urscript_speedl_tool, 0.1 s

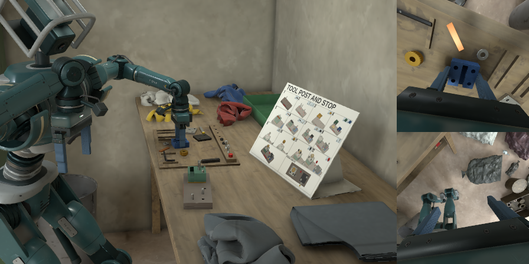R -290 460 1147, 0 100 0, -25 0 -97, 110. L -68 690 1904, 0 100 0, -28 0 96, 58. Base. Camera 1519, 0 32 95, 100 0 0

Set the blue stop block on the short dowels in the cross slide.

speedl(in_tool([0.000, 0.000, 0.000, 0.00, 0.00, 0.00]), a=5) # right
rq_move(0) # right
speedl(in_tool([0.000, 0.000, -0.060, 0.00, 0.00, 0.00]), a=5) # left
rq_move(144) # left
set_base([0.000, 0.000, 0.00])
